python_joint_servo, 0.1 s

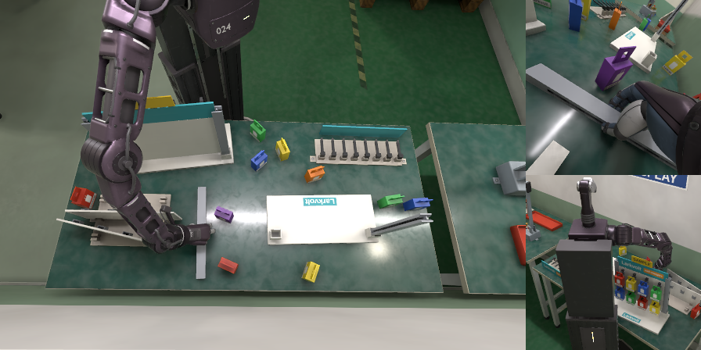R joints 54 48 -127 49 2 41 67, 370 -335 15, -22 4 -97, 55 83 -9, 20, tips 13 22 104, 20 55 106, 5 56 105, -9 34 50, -17 32 46. Torso joints 775. Base. Camera 581 -285 920, -25 24 -94, 60 80 4
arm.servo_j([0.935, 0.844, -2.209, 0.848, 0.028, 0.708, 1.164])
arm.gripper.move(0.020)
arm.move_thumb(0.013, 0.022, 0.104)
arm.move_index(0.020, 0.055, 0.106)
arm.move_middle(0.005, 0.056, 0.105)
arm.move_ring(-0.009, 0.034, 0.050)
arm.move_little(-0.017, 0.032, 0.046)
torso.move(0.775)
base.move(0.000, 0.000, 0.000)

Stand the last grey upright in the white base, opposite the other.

arm.servo_j([1.021, 0.923, -2.237, 1.018, -0.030, 0.620, 1.187])
arm.gripper.move(0.006)
arm.move_thumb(0.016, 0.053, 0.091)
arm.move_index(0.018, 0.038, 0.100)
arm.move_middle(0.004, 0.041, 0.099)
arm.move_ring(-0.009, 0.034, 0.049)
arm.move_little(-0.016, 0.032, 0.046)
